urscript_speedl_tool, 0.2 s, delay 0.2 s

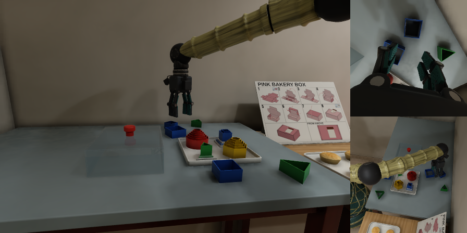R 24 146 764, 1 100 -1, 81 0 59, 61. Camera 233, 0 21 98, 100 -1 0

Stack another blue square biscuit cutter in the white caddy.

speedl(in_tool([0.082, -0.001, 0.050, 0.00, 0.00, -0.30]), a=5)
rq_move(116)
